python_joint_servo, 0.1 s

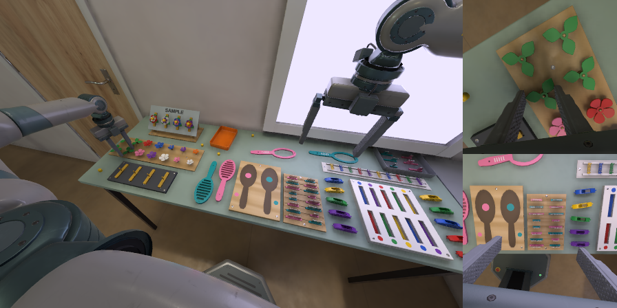R joints 116 31 -96 112 -67 89 -101, 511 -108 296, 0 0 -100, 0 -100 0, 128. L joints 79 87 -95 82 92 -75 72, 442 733 22, 0 0 -100, 98 -22 0, 49. Torso joints 677. Base. Camera 128 31 593, 63 25 -74, 36 -93 0
right.servo_j([2.030, 0.548, -1.682, 1.957, -1.161, 1.549, -1.759])
right.gripper.move(0.128)
left.servo_j([1.382, 1.527, -1.651, 1.427, 1.603, -1.303, 1.250])
left.gripper.move(0.049)
torso.move(0.677)
base.move(0.000, 0.000, 0.000)

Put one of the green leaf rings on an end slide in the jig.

right.servo_j([2.030, 0.549, -1.681, 1.957, -1.161, 1.549, -1.759])
left.servo_j([1.399, 1.545, -1.631, 1.465, 1.591, -1.336, 1.263])
left.gripper.move(0.047)
